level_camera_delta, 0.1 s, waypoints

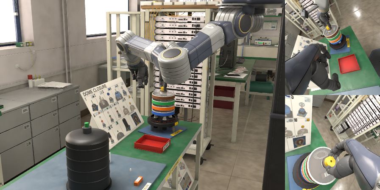R 115 363 1591, 0 100 0, -17 0 99, 24, tips 15 27 124, 23 66 125, 6 66 125, -10 40 63, -21 39 57. L 10 296 1288, 14 99 -3, -22 0 -98, 29, tips 16 -16 107, 16 -78 107, 6 -44 74, -10 -40 66, -22 -39 60. Base. Camera 611, 0 25 97, 100 0 0

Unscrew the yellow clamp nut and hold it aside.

R500500501500473500486t501510498i499494498m500494498r500500498l501501498 L500500500500500500499t500500499i500500500m500500500r500500500l500500500 B500500500
